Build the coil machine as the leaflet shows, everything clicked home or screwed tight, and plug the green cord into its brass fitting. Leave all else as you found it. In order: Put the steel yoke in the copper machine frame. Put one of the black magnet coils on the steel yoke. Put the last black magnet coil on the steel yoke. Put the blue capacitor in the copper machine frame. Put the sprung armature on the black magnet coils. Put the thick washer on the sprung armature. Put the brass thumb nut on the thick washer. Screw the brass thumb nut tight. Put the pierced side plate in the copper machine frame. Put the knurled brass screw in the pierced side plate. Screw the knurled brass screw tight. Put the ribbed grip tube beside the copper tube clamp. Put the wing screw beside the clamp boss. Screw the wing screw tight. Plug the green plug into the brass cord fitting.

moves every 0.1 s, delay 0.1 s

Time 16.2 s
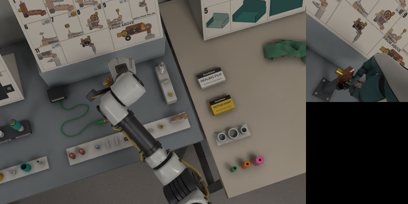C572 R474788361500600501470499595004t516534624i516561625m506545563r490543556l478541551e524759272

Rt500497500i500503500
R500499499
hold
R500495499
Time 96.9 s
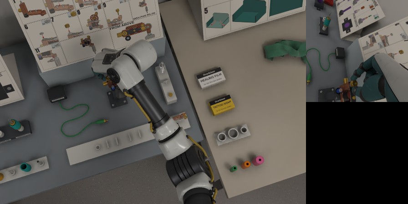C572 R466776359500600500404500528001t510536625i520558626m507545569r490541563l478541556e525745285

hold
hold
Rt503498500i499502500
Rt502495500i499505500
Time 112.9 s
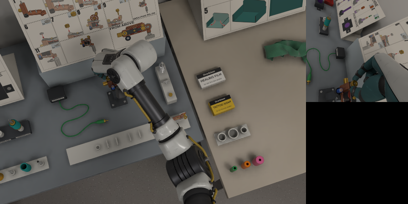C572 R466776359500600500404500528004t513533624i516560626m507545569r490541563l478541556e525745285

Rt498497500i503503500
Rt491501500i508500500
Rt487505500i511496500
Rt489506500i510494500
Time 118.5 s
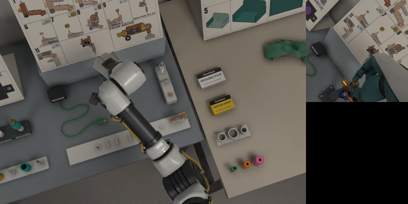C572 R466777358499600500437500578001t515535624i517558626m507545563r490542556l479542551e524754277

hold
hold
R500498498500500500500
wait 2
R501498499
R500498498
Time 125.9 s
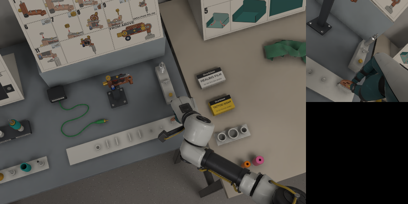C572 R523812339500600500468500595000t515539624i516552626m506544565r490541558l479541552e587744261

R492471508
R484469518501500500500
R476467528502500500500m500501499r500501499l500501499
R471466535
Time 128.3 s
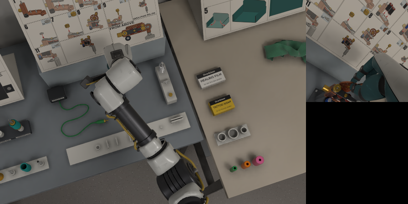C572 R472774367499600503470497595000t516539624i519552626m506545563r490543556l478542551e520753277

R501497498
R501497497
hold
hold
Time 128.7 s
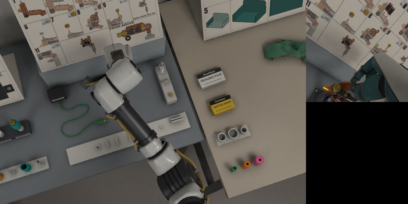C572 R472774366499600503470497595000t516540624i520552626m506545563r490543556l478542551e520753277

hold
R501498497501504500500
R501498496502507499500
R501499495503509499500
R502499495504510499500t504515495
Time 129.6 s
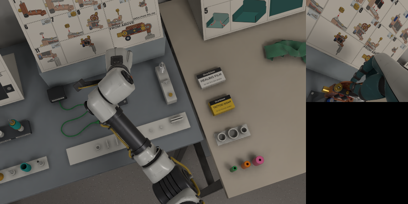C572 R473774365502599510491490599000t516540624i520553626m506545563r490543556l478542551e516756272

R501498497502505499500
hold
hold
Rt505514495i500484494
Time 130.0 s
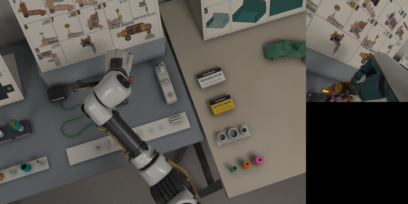C572 R473775365504599512495488599000t516540624i520553626m506545563r490543556l478542551e515757271

R500498498
R500498498501499500500
R500499498501498500500
R500500498501498500500
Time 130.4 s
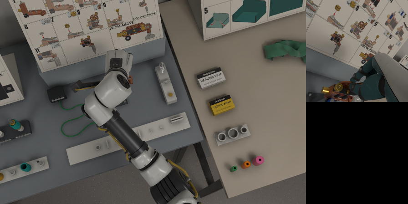C572 R473775364503599513494487599000t517540624i521552626m506545563r490543556l478542551e516757271

R500501498501499500500
R500502498
R500502499
R500503498
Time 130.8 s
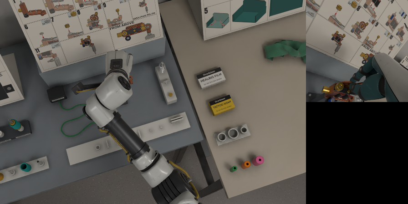C572 R473776365503599514493486599000t517540624i521552626m506545563r490543556l478542551e516758271

hold
hold
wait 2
R500500499
R501498499
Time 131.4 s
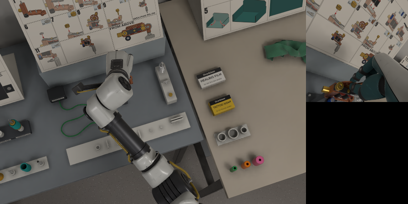C572 R474776365503599514493486599000t517540624i521552626m506545563r490543556l478542551e517758271

R502498499
R502499499
R502500499
R500501499
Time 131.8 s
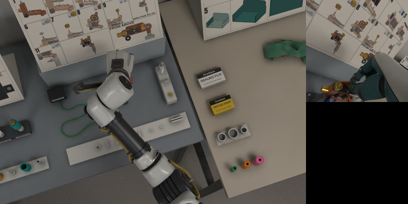C572 R474776365503599514493487599000t517540624i521552626m506545563r490543556l478542551e517758271

R500501498
hold
hold
hold
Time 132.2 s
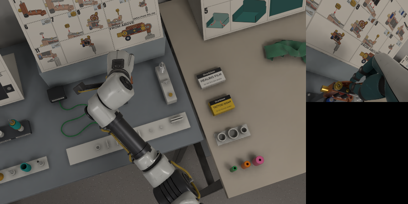C572 R474776365503599514493486599000t517540624i521552626m506545563r490543556l478542551e517758271

R500498499
R500496499
R500495499
R501496499
R502497499
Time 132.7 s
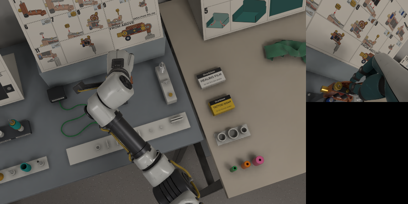C572 R474775365503599513493487599000t518540624i521552626m506545563r490543556l478542551e517758271

R503497499
hold
hold
hold
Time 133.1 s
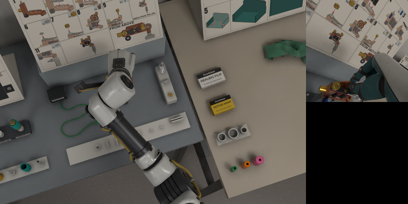C572 R475775365503599513493487599000t518540624i521552626m506545563r490543556l478542551e518758271

R500498499
R500499499501500499500
R500499498501500498500
R498500497502501496500
R497500497502502494500
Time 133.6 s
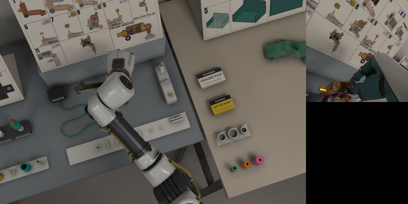C572 R475776365506599515493486599000t518540624i521552626m506545563r490543556l478542551e517758271

R495500497502502494500
R496499497502501494500
R498499498
R499499498501500498500
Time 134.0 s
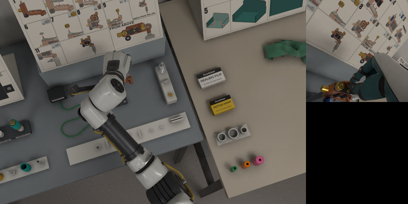C572 R474776365513598517494484598000t518540624i521552626m506545563r490543556l478542551e513758269

hold
hold
hold
Rt502507498i498491497
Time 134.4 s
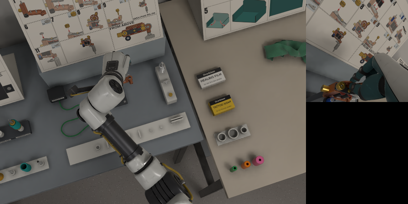C572 R474776365514598517493484598000t518540624i521552626m506545563r490543556l478542551e512758269

Rt500501500i500501500
Rt500498500i501502500
Rt500496500i501504500
Rt500491500i500508500m500499503r500499502l500499501
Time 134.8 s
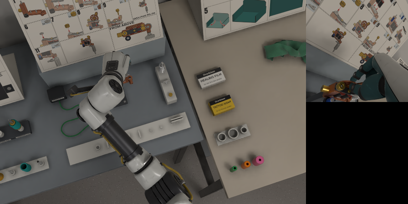C572 R473776365514598517494484598000t517539624i522555626m506545563r490543556l478542551e512758269

Rt498490500i496509499m500499506r500498504l501497503
Rt498489500i496505499r500499503l500499504
Rt497489501m500500506r500499506l500499503
R501498498t496489501i497499500m500500506l501499506
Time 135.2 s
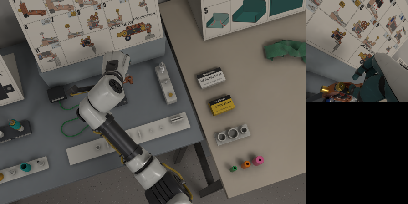C572 R473776365514598517494483598004t517535623i518562625m506544569r490541560l478540554e512758269

R501495497t496489502r500499505
R501494497498497501500t496489502i499499500r500500502
R500495498495493503500r500500502
R500496500492489505500t500504501i500499500
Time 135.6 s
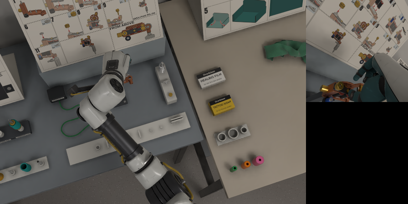C572 R474775364512598515490486599014t513524625i516561626m506544574r490540565l479539559e514757270

R500496500491487506500t502508500
R500496500490486506500t502508500
R499495499491487506500
R499495499493490505500
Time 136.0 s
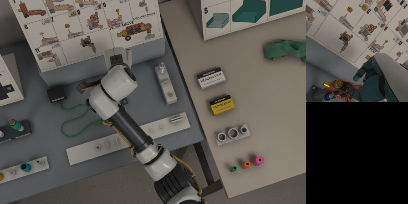C572 R473774365502600503473498596006t515532625i516561626m506544574r490540566l479539559e519754276

R500497498496494503500
R500498498
R500498498500500500500
Rt500506500i500495500
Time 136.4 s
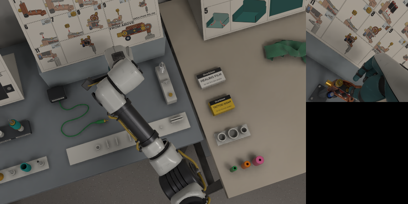C572 R473774364500600500468500595005t515532625i516561626m506544574r490540566l479539559e521753277

hold
Rt500506500i501494500
Rt500506500i501494500
R500499499t500503499
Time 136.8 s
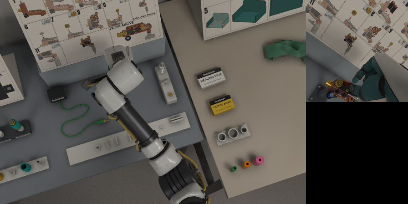C572 R473774364500600500468500595000t515539625i516555626m506544574r490540566l479539559e521753277

R500501499t500507498i501493498r500500499
R500502498t501511496i502489496m500500497r500500497l500500498
R500503498t501510497i502491497l501500497
R500503498t500506499i500495499m500500497r500500497
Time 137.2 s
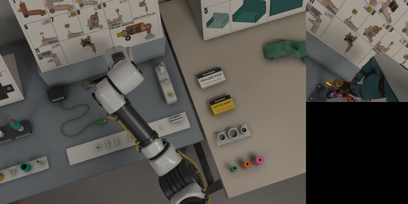C572 R473775364500600500468500595000t515542624i517552626m506544571r490540564l479539558e521753277

R500504498t500507498i500493498m500500497r500500497l500500498
R500505498t501507498i501493498m500500497l500501498
R501507498t501509497i501492497m500500497r500501498
R501509498l500501499
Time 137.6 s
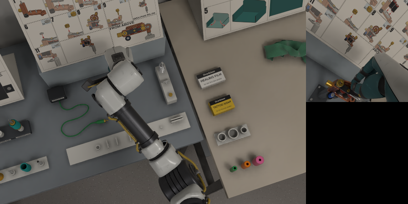C572 R473776365499600501468499595000t514542624i517550625m506544568r490541561l479540555e521754277

R501510498l500501499
R501512498
R501514498
hold
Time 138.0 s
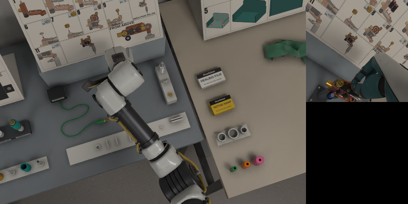C572 R473776365499600502468498595000t513542624i517550625m506544567r490541560l479541554e521754277

hold
R501513498
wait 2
R501506498
R501499498
R500492498
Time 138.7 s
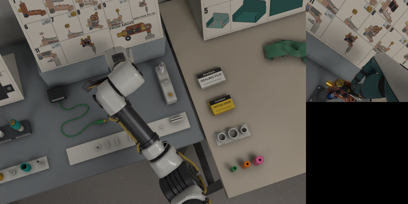C572 R473776365499600501468499595000t513542624i517550625m506544567r490541560l479541554e521753277

R501484498t502508498i501493498
R505478499500497500500t503502499i501498499m500500502r500500501l500500501
R511477500500493500500t503492500i499508500m500499505r500500502l500499504
R520482502500487500500t503486500i498517501m500500506r499500504
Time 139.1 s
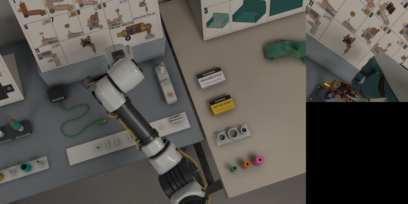C572 R474771365500600500466500594000t513541624i517552626m506544568r490541561l479540555e523751279

R528490503500483500500t502487500i498515500m500500505l500499504
R535502503500481500500t500491500i499509500r500500502l500500502
R538514500500481500500r500500502
R538527495500483501500l501500501
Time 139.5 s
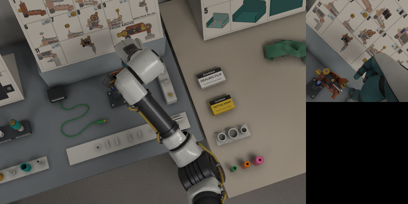C572 R485769367501600500446500584013t515528624i515566626m506544574r490541564l478539559e542748283

R538537491500484501500r500499501
R538543489500486501500r500499501
R537545490500486500500
R535546491500486500500
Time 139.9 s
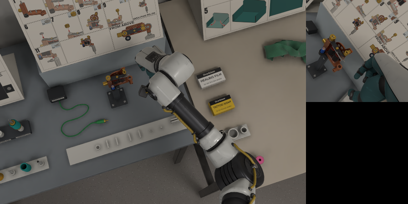C572 R500784364500600500429500570013t515527624i515566626m506544574r490540566l479539560e563744280

R533547491500487500500
R529545491500488500500
R525541492500490500500
R516532495500493500500
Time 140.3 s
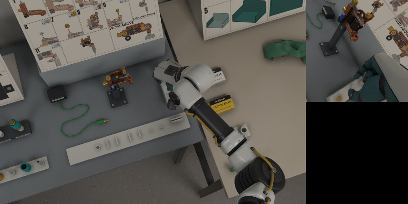C572 R513803361500600500417500556014t515527624i515566626m506544574r490540566l479539560e569744277

R508523496500496500500
R502512497
hold
R500499499
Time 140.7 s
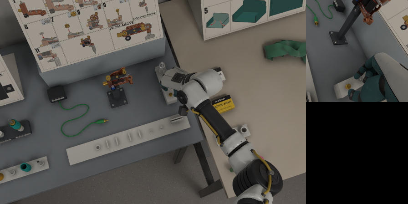C572 R517812360500600500415500552014t515527624i515566626m506544574r490540566l479539560e567746276

hold
hold
R499505499
R499512499
R500516499
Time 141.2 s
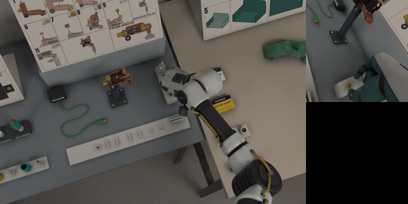C572 R517814360500600500415500552014t515527624i515566626m506544574r490540566l479539560e565747276

R500514500
R500508499
hold
hold
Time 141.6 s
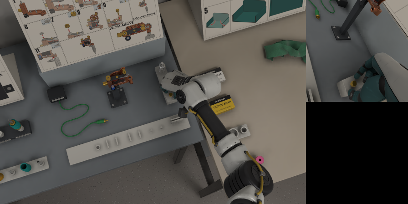C572 R517819360500600500415500552014t515527624i515566626m506544574r490540566l479539560e563749276

Rt500505500i500495500
R499498499
Rt500505500i500494500
Rt500504500i501494500
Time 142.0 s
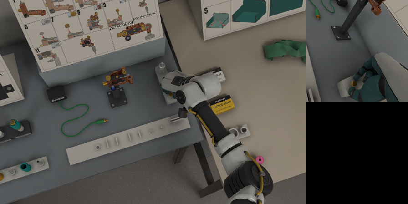C572 R517819360500600500415500552007t515531624i515562626m506544574r490540566l479539560e562749276

Rt500504500i501494500
Rt500504500i501494500
Rt500502499i500497499
Rt501506498i501493497m500500498r500500498l500500498
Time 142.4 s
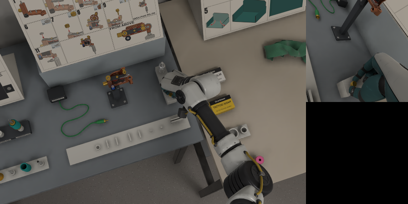C572 R517819360500600500415500552003t515533625i516558626m506544574r490540566l479539560e562749276

Rt501509497i502491496m500500497r500500497l500500497
Ri501492497m500500497
Rt501509497i501492497m500500497r500500497l501500497
Rm500500497r500500497
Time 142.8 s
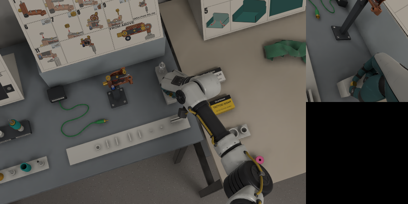C572 R517819360500600500415500552002t515534624i516557625m507544571r490540563l479539557e562749276

Rm500500497l501501498
Rm500500497r500500497l500500498
R500492499
R500481499m500500497r500501497l500500498
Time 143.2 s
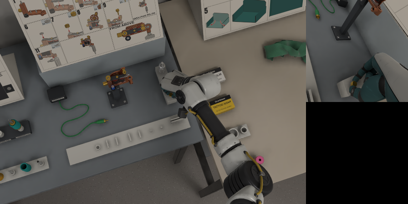C572 R517818360500600500415500552002t515534624i516557625m507544567r490540559l479540554e563749276

R497469499500498500500
R492461498500496500500
R484454498500493500500m500500497r500501498l500501498
R477449498500490500500
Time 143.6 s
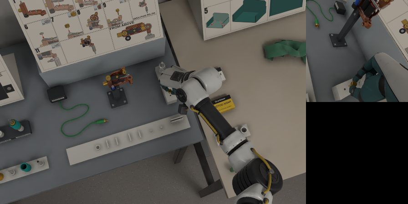C572 R514804360500600500412500548002t515534624i516557625m507544565r490541557l479540552e568743278

R472446499500487500500
R470446500500486500500m500501499r499502499l500501499
R468447500500486501500
R466449500499486501500
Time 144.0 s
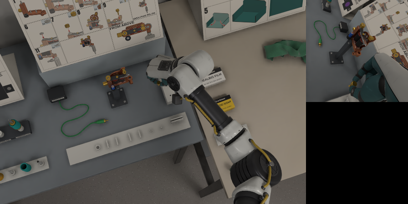C572 R502784360500600500405500531002t515534624i516557625m507545562r490543556l478542551e563739284

R463452502500486500500
R460458504500486500500
R460467504500487500500
R465477503500488499500
